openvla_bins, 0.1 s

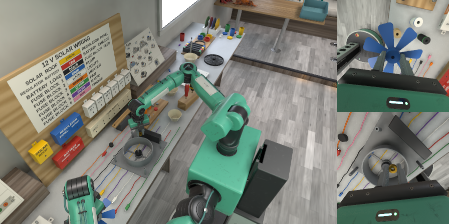R -165 125 1326, 0 71 70, 91 -29 30, 20. L -283 393 863, 0 72 70, -88 -33 34, 36. Base. Camera 1160, 1 -71 -70

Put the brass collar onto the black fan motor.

125 140 122 129 122 123 24 128 128 128 128 128 128 61 128 128 128
